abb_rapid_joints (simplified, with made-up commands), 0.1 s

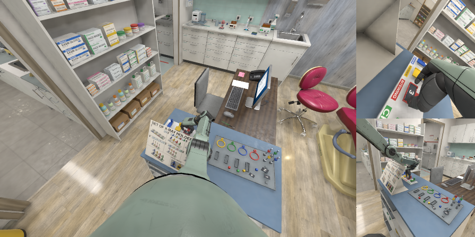R joints 16 41 35 39 -73 -89, 710 -53 54, -1 1 -100, 47 89 0, 25, tips 19 26 148, 19 89 150, 8 52 88, -13 49 79. Torso joints 818. Base. Camera 107 3 943, 64 2 -77, 3 -100 0
MoveAbsJ [16.3,40.9,35.2,38.6,-72.7,-89.1], v10, fine, tool0;
g_MoveTo 25.1;
Set_thumb [19.2,26.5,148.0];
Set_index [19.2,89.3,149.9];
Set_middle [7.7,52.0,87.8];
Set_ring [-13.3,48.7,79.3];
Set_torso [817.7];
Set_base [0.0,0.0,0.0];

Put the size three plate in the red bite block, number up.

MoveAbsJ [16.4,40.2,37.3,38.4,-73.7,-88.2], v100, fine, tool0;
g_MoveTo 28.0;
Set_thumb [19.3,23.1,148.7];
Set_index [18.9,87.4,149.9];
Set_middle [7.5,52.5,89.7];
Set_ring [-13.3,48.5,79.3];
Set_base [0.1,0.0,0.0];
